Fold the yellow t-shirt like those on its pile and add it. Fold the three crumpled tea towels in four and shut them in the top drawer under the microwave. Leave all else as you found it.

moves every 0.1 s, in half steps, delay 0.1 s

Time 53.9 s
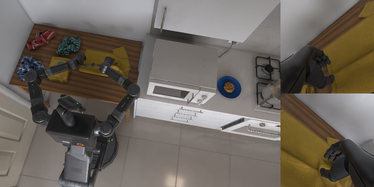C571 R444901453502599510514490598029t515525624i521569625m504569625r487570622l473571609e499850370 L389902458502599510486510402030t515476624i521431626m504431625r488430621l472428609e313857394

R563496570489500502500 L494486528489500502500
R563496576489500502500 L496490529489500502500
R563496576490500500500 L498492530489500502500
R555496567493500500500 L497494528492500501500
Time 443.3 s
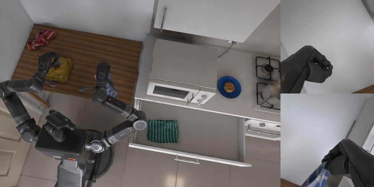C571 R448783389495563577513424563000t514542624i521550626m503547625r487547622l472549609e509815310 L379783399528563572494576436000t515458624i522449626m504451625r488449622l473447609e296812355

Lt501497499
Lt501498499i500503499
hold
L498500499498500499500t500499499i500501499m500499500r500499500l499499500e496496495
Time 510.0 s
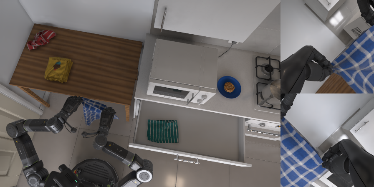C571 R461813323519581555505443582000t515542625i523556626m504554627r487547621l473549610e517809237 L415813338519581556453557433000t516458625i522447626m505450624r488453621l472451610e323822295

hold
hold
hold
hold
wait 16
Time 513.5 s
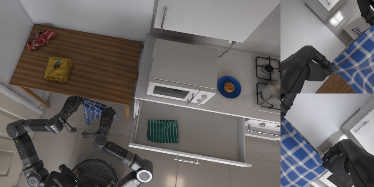C571 R461813323519581555505443582000t515542625i523556626m504555627r487547621l473549610e518809237 L416813338519581556453557433000t516458625i522447626m505450624r488453621l472451610e324822295

B502481499
B502476499
B503471499
B504466500
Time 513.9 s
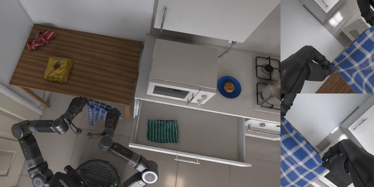C571 R470813321519581555505443582000t515542625i523556626m504555627r487547621l473549610e525809235 L425813337519581555453557433000t516458625i522447626m505450624r488453621l472451610e331822294

B504461500
B504457499
B504453499
B505449499
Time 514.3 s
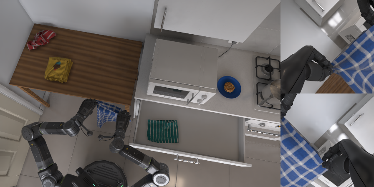C571 R487813318519581555505443582000t515542625i523556626m504555627r487547621l473549610e540809233 L441813334519581555453557433000t516458625i522447626m505450624r488453621l472451610e347822292

B506445499
B506442499
B506439499
B506435499
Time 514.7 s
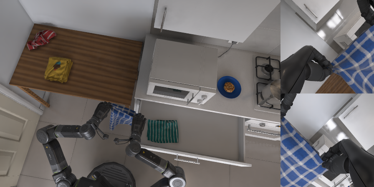C571 R510813314519581555505443582000t515542625i523556626m504555627r487547621l473549610e562809228 L464813330520581555453557433000t516458625i522447626m505450624r488453621l472451610e369822288

B507433499
B507431499
B507428499
B507426498
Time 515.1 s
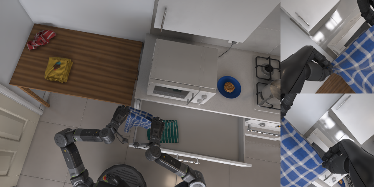C571 R538813309520581555506443582000t515542625i523556626m504555627r487547621l473549610e590809223 L492813325520581555452557433000t516458625i522447626m505450624r488453621l472451610e396822283

B508425498
B508424498
B508423499
B507424499
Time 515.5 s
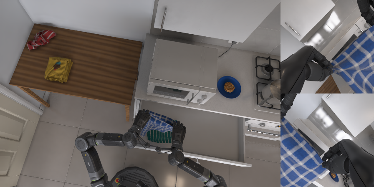C571 R569813303520581555506443582000t515542625i523556626m504555627r487547621l473549610e621809217 L524813319520581555452557433000t516458625i522447626m505450624r488453621l472451610e427822278

B507424499
B508423499
B508424499
B507425498
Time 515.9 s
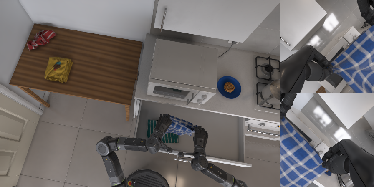C571 R601812296520581555506443582000t515542625i523556626m504555627r487547621l473549610e652809210 L556813312520581555452557434000t516458625i522447626m505450624r488453621l472451610e459822272

B507426498
B507428499
B507431499
B507433499
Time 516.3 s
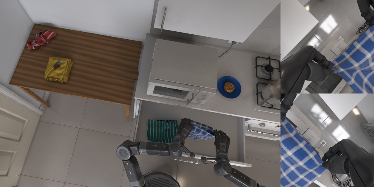C571 R632813290520581555507443582000t515542625i523556626m504555627r487547621l473549610e682809204 L587813306520581555451557434000t516458625i522447626m505450624r488453621l472451610e490822266

B507436499
B506439499
B506442498
B505445499
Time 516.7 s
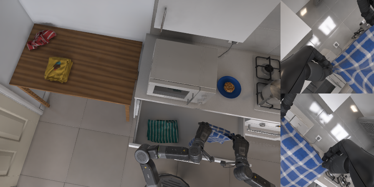C571 R658813285520581555507443582000t515542625i523556626m504555627r487547621l473549610e709809198 L613813301520581555451557434000t516458625i522447626m505450624r488453621l472451610e516822261

B505448499
B505453499
B505457499
B504462500
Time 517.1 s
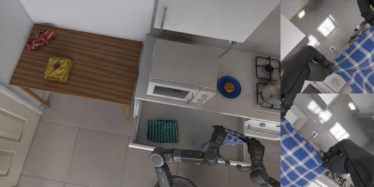C571 R679813280520581555507443582000t515542625i523556626m504555627r487547621l473549610e730809194 L634813297521581555451557434000t516458625i522447626m505450624r488453621l472451610e538822257

B503466500
B503471499
B502476499
B502481500
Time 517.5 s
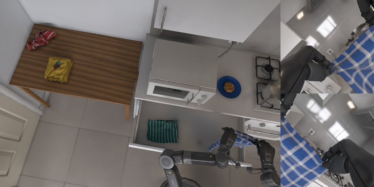C571 R693813277520581555507443582000t515542625i523556626m504555627r487547621l473549610e745809190 L648813294521581555451557434000t516458625i522447626m505450624r488453621l472451610e553822254

B501486500
B501491500
hold
hold
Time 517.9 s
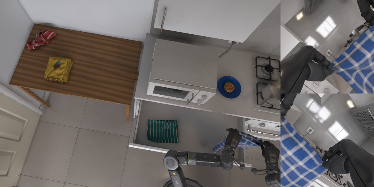C571 R698813276520581555507443582000t515542625i523556626m504555627r487547621l473549610e751809189 L653813293521581555451557434000t516458625i522447626m505450624r488453621l472451610e559822253

hold
hold
hold
hold
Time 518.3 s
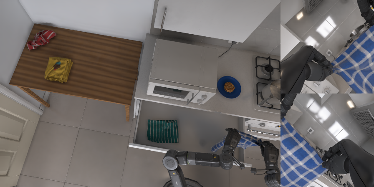C571 R697813276521581555507443582000t515542625i523556626m504555627r487547621l473549610e751809189 L652813293521581555451557434000t516458625i522447626m505450624r488453621l472451610e559822253

hold
hold
R501500508 L501500508
R503502520500502500500 L503502522500502500500
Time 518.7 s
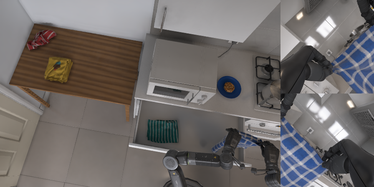C571 R698813276521581555507443582000t515542625i523556626m504555627r487547621l473549610e751809189 L653813293521581555451557434000t516458625i522447626m505450624r488453621l472451610e559822253

R506506529497502500500 L508506533497502500500
R505506534497502500500 L507506538497502500500
R507508535 L508508540499502502500
R507510535499504502500 L507510542499504502500
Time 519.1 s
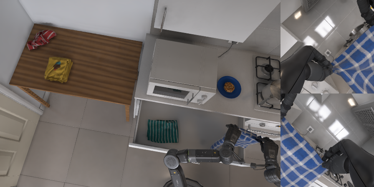C571 R699814283521582553509444583000t515542625i523556626m504555627r487547621l473549610e750810192 L654814301521582553450556434000t516458625i522447626m505450624r488453621l472451610e561824254

R507512538 L508512543
R507514542497504500500 L509514546497504500500
R507518542e483506523 L510516547
R507520542497504500500e485506521 L509518549497504500500e512510507
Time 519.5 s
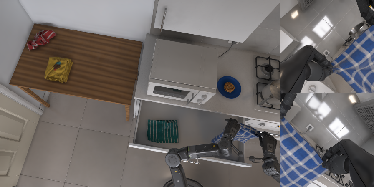C571 R700817292522583551511446583000t515542625i523556626m504555627r487547621l473549610e747812197 L656817310522583551447554434000t516458625i522447626m505450624r488453621l472451610e563827256

R508520540e482508524 L509522546497504500500
R506520539497504500500 L509520546497504500500
R504526538496504502500 L509526546496504502500
R506526536496504502500 L508524543496504502500
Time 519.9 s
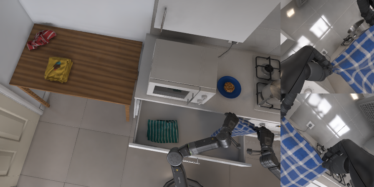C571 R702822301523584549514448584000t515542625i523556626m504555627r487547621l473549610e744813201 L658823321523585548445552435000t516458625i522447626m505450624r488453621l472451610e566829258

R505528534496504502500 L508528540496504502500
R505528531496504502500 L507528538496504502500
R503530530496504502500 L506530536
R504530528496504502500 L505530534497504500500
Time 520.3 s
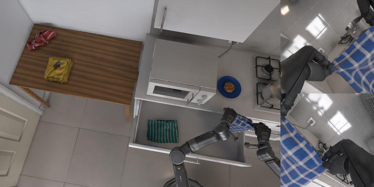C571 R703829308523586545517451586000t515542625i523556626m504555627r487547621l473549610e740816206 L660829329523587545442549435000t516458625i522447626m505450624r488453621l472451610e570832260

R504530525498504503500 L505530531496504502500
R503526522499504502500 L506526526e516506505
R503524517497502500500 L505524521499502502500
R501518513497502500500e489504509 L503518517499502502500
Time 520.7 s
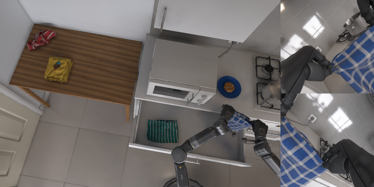C571 R703835314523588542520453586000t515542625i523556626m504555627r487547621l473549610e737820210 L661836336523588542440547435000t516458624i522447626m505450624r488453621l472451610e574835261

R501512506499502502500 L500510510
hold
hold
hold
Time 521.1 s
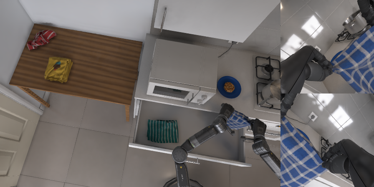C571 R703838315522588541521454586000t515542625i523556626m504555627r487547621l473549610e736820212 L661838338522588542439546435000t515458624i522447626m505450624r488453621l472451610e575835261

hold
R500496497
hold
R500494497
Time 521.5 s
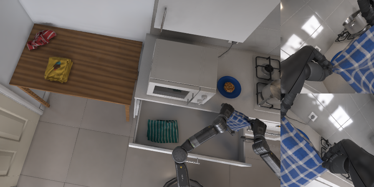C571 R703838315522588541521454586000t515542625i523556626m504555627r487547621l473549610e736820212 L661838338522588542439546435000t516458624i522447626m505450624r488453621l472451610e575835261

hold
hold
hold
hold
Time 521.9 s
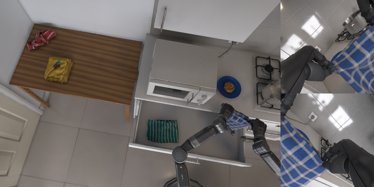C571 R703837315522588541521454586000t515542625i523556626m504555627r487547621l473549610e736820212 L661838338522588542439546435000t516458624i522447626m505450624r488453621l472451610e575835261

hold
hold
hold
hold
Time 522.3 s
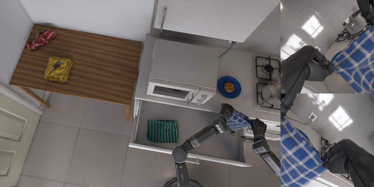C571 R703837315522588541521454586000t515542625i523556626m504555627r487547621l473549610e736820212 L661838338522588542439546435000t515458624i522447626m505450624r488453621l472451610e575835261

hold
hold
hold
hold
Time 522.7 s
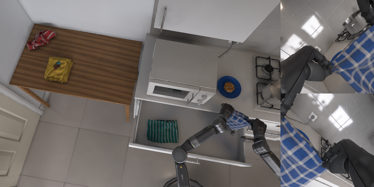C571 R703837315522588541521454586000t515542625i523556626m504555627r487547621l473549610e736820212 L661838338522588542439546435000t516458624i522447626m505450624r488453621l472451610e575835261

hold
hold
hold
hold
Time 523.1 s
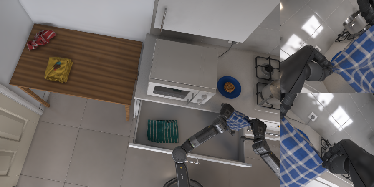C571 R703837315522588541521454586000t515542625i523556626m504555627r487547621l473549610e736820212 L661838338522588542439546435000t515458624i522447626m505450624r488453621l472451610e575835261

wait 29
R498506489 L500504490499500502500
R497512483499498502500 L497512483497498500500
R495518479497498500500 L494516478497498500500
R494516478497498500500 L492516477497498500500
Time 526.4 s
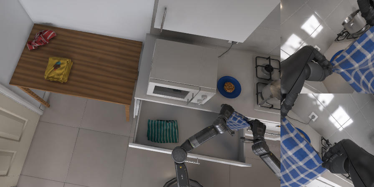C571 R703839314522588541521455587000t515542625i523556626m504555627r487547621l473549610e737821211 L661839337522589541439545435000t516458624i522447626m505450624r488453621l472451610e574836261

R493518475496498502500 L492518474496498502500
R493518475496498502500 L491520471
R494520474496498502500 L492518470498498503500
R493522472496496502500 L491518469496498502500
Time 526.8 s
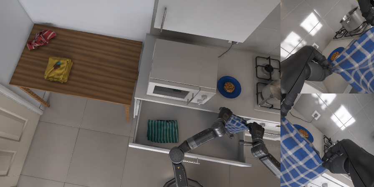C571 R702843309521590539520457588000t515542625i523556626m504555627r487547621l473549610e740822210 L659843332521590539440543433000t516458624i522447626m505450624r488453621l472451610e570838261

R495520469496496502500 L490518466496496502500
R495518469496496502500 L491518461496494502500
R495516469497494500500 L491516459496492502500
R496516468497492500500e522504484 L490514456496492502500
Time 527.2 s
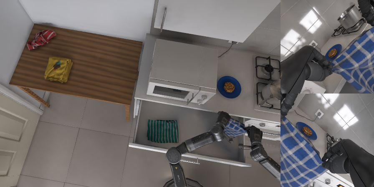C571 R700848304518591538518459589000t515542625i523556626m504555627r487547621l473549610e743824208 L657848325518591538441541430000t516458624i522447626m505450624r488453621l472451610e565839260

R495514466496490502500e523504482 L489514455496492502500
R495512466496490502500e522506484 L488512452496492502500
R495512466496492502500e519506484 L488512452497492500500
R496512468497492500500e520506483 L490512453497492500500
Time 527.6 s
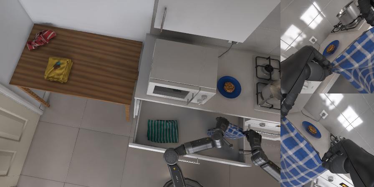C571 R699852297515592537513462591000t515542625i523556626m504555627r487547621l473549610e748825204 L655851316515592536445538426000t516458624i522447626m505450624r488453621l472451610e561840259

R496514468497490500500e519508484 L491516451496490502500
R496520468496490502500e519510484 L491518454496490502500
R496522468495492504500 L490520456496492502500
R495524469493492502500 L492524457493492502500
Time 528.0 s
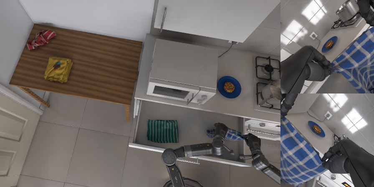C571 R698855291512593536507463593000t516542625i523556626m504555627r487547621l473549610e752826201 L653855307512593535450537422000t516458624i522447626m505450624r488453621l472451610e559840258

R496528472494492501500 L493528458493492502500e496500499
R497530473494494501500 L492530460493494502500
R497532473493494502500 L491532461493494502500
R497530473493492502500 L493530462493492502500
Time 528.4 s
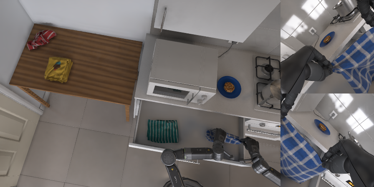C571 R697861286509594532503467594000t516542625i523556626m504555627r487547621l473549610e755829198 L651861298509594532453533418000t516458624i522447626m505450624r488453621l472451610e557841257

R494530474494492501500 L494532464494492501500
R496530475494494501500 L496530465494494501500
R498530476493494502500 L494532468493494502500
R499530477493496502500e510508490 L494530471492496504500
